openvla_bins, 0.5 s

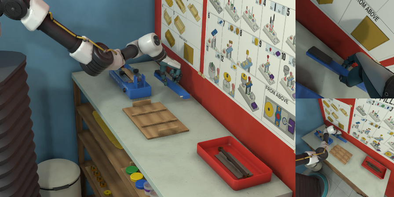R 96 -72 2053, 0 91 42, 91 -18 38, 22, tips 15 28 124, 23 66 126, 6 66 125, -10 41 57, -22 41 51. Base. Camera 859, 0 -91 -42

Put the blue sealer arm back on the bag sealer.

101 78 122 128 131 129 21 128 128 128 128 128 128 128 128 128 128 129 128 128 129 127 128 128 128
